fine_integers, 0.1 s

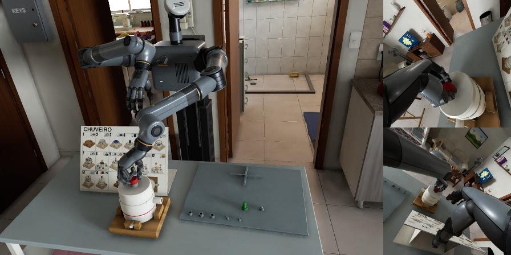R 505 24 1231, 0 0 -100, 100 0 0, 96, tips 17 -13 122, 29 106 123, 6 107 125, -18 107 121. L 755 73 1041, 1 2 -100, -69 72 1, 24, tips 17 -26 123, 25 -66 125, 6 -66 125, -14 -43 56. Camera 1485 628 1717, -81 -33 -48, -34 94 -8
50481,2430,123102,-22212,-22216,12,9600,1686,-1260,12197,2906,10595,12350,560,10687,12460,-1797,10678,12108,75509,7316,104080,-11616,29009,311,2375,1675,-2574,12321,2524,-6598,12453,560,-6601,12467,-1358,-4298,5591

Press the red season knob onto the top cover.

50471,2421,123122,-22220,-22209,10,9600,1683,-1259,12197,2905,10594,12350,560,10685,12460,-1797,10676,12109,75453,7255,103458,-11612,29025,319,852,2445,-7158,9925,2321,-4066,11445,560,-4153,11267,-1348,-4302,5583
